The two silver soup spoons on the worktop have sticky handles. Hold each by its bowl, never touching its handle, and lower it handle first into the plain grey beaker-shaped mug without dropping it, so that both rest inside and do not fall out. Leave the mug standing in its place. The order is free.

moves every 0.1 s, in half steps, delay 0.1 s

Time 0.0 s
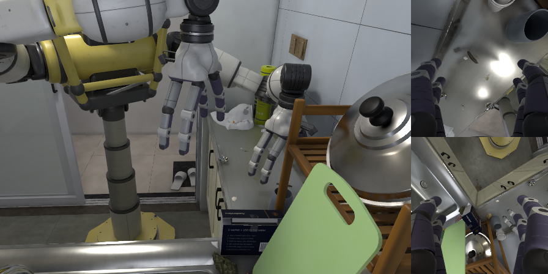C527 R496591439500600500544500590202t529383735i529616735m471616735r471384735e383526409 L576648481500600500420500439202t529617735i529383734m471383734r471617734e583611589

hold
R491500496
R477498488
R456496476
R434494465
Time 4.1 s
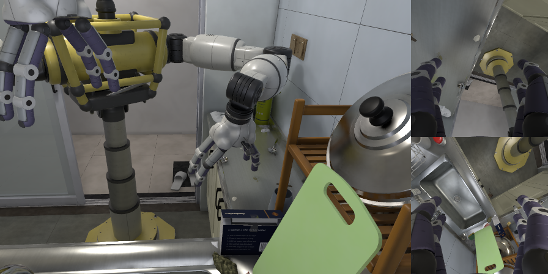C527 R426558404500600500544500590202t529383735i529616735m471616735r471384735e314510403 L522649473490597523409501457202t529617735i529383735m471383735r471617735e579570561

L502500501
hold
hold
hold
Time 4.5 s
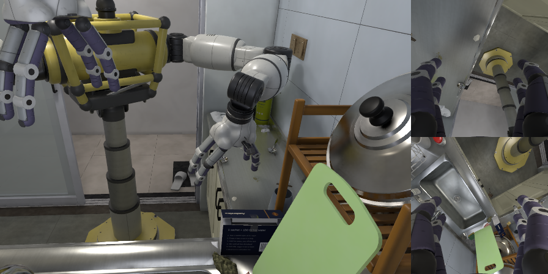C527 R426558404500600500544500590202t529383735i529616735m471616735r471384735e313510403 L523649473489597523410500457202t529617735i529383735m471383734r471617735e579570562

hold
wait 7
L502486508502504501500t500488500i500512500m500512500r500488500
L505470518505510503500
L509448530510516506500t500489500i500511500m500511500r500489500e501446506
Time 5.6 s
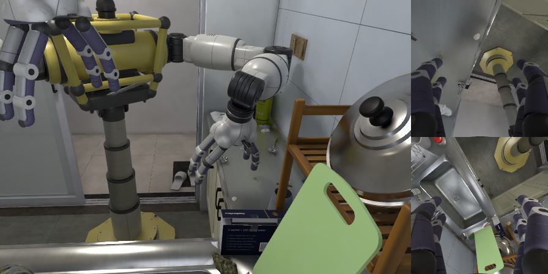C527 R426558404500600500544500590202t529383735i529616735m471616735r471384735e313510403 L523647474489596524409500459195t529610735i529390735m471390735r471610735e580570562

L510436540513522509500t500494500i500511500m500511500r500489500e498414506
L513420546515524507500t500495500i500511500m500511500r500489500e492392505
L514418552517526506500t500495500i500511500m500511500r500489500e487386509
L520414558519528507500t500493500i500511500m500511500r500489500e479372510
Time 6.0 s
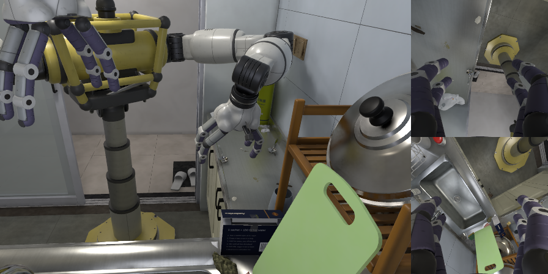C527 R426558404500600500544500590202t529383735i529616735m471616735r471384735e313510403 L525633484489593534403498475171t529600735i529404735m471404735r471596735e580555564

L525420561520526506500t500492500i500511500m500511500r500489500e475380513
L532426565518526505500t500492500i500511500m500511500r500489500e473384520
L538430570519526503500t500492500i500511500m500511500r500489500e474396526
L542438572518524502500t500492500i500511500m500511500r500489500e476412530
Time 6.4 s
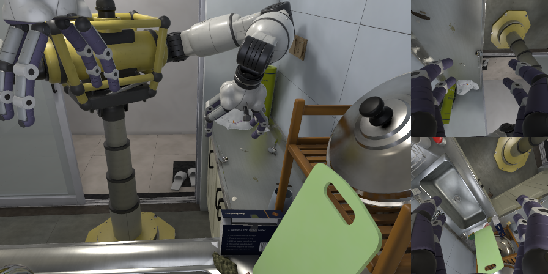C527 R426558404500600500544500590202t529383735i529616735m471616735r471384735e313509403 L531616498493588547400494495148t529591735i529417735m471417735r471583735e576529568

L548444574516522501500t500491500i500511500m500511500r500489500e485430535
L551450576517522499500t500491500i500512500m500512500r500488500e486434541
L554454580517522499500t500490500i500512500m500512500r500488500e492450542
L555458578516522498500t500490500i500512500m500512500r500488500e492452545
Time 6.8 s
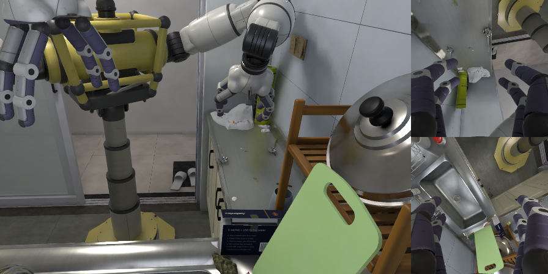C527 R426558404500600500544500590202t529383735i529616735m471616735r471384735e313510403 L541605515500583556401492511124t529580735i529430735m471430735r471570735e573513578

L558460580516522498500t500490500i500512500m500512500r500488500e490450548
L557460577514520497500t500491500i500512500m500512500r500488500e496464550
L559460578515520495500t500489500i500512500m500512500r500488500e500474552
L561462579515520495500t500489500i500505500m500505500r500495500e490460553
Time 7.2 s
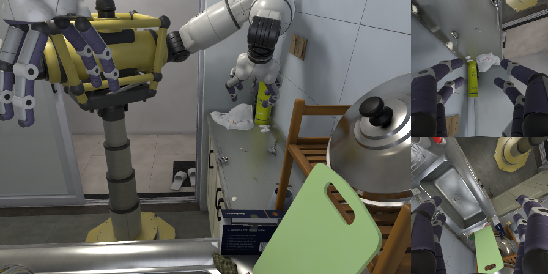C527 R426558404500600500544500590202t529383735i529616735m471616735r471384735e313509403 L554596532509578562404491526097t529568735i529445735m471445735r471555735e572505590

L557462577515520495500t500488500i500505500m500505500r500495500e476444551
L551462573514520497500t500488500e471444548
L546466565512518496500t500498499i500506499m500506499r500494499e473450547
L536476547509512497500t500491498i500516497m500516497r500483497e479464532
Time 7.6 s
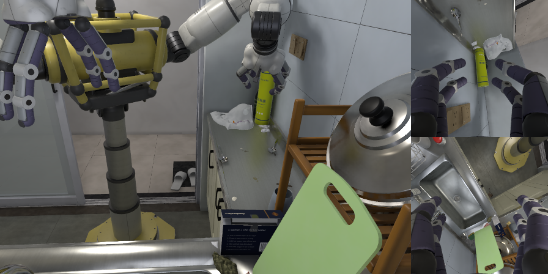C527 R426558404500600500544500590202t529383735i529616735m471616735r471384735e313510403 L566588549519572566408489539076t529553735i529451735m471451735r471549735e569495603

L524484530508508495500t500497499i500504499m500504499r500496499e485476516
L512492515505506496500t500490499i500509498m500509498r500491498e490488505
Lt500500501i500491502m500491502r500510502
hold
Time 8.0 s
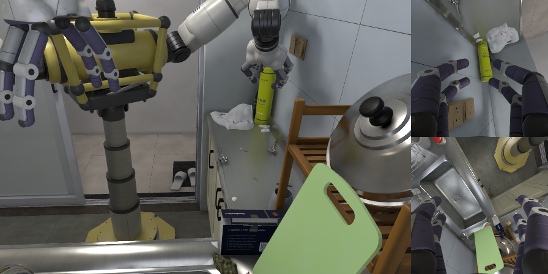C527 R426558404500600500544500590202t529383735i529616735m471616735r471384735e313510403 L570585555524570568410489543060t529546734i529460733m471460733r471540733e567490609

hold
Li500496500m500496500
R500504500 L500504500r500501500
R500512500e503520495 L500512500e501512498
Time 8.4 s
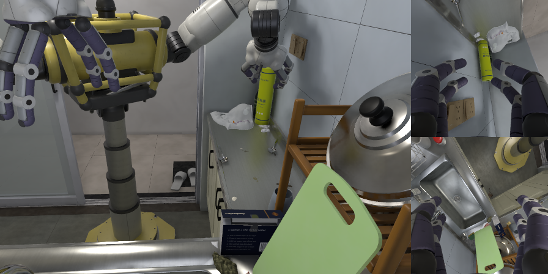C527 R426558404500600500544500590202t529383735i529616735m471616735r471384735e313510403 L570585555525569568410489543071t529548734i529452735m471452735r471549735e566490608

R500524500e505540492 L501522498e500524500
R501534498e506550490 L501532498e500534500
R501540498e506556490 L500538500e500538500
R500544500e506560490 L500546500e501542498
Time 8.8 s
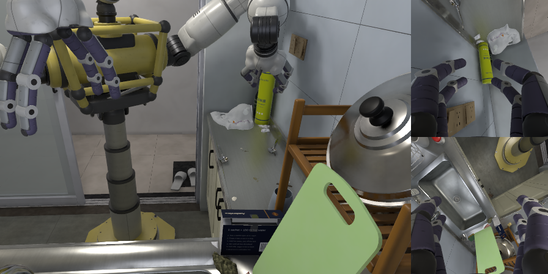C527 R426563404500600500544500590202t529383735i529616735m471616735r471384735e314516401 L570590554525569568410489543072t529548735i529451734m471451734r471549735e566494608

R500554500e505562489 L500552500e502546497
R500552500e504560491 L500552500e504546498
R500542500e503550495 L500540500e500540500
R499540502e503550495 L499540502e500542500
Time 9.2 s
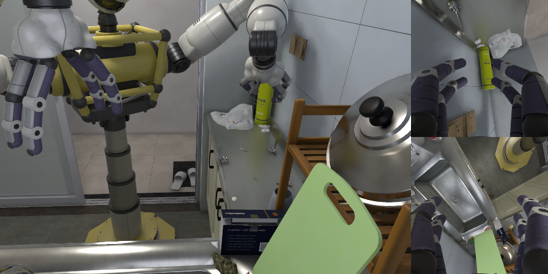C527 R426574404500600500544500590202t529383735i529616735m471616735r471384735e315529399 L570601554525569568410489543072t529548735i529451734m471451734r471549735e567504608

R500542500e503552495 L500542500e502542501
R501542498e505548496 L501542498e502540501
R500538500e505546496 L500538500e500540500
R499540502e505550496 L499540502e500542500
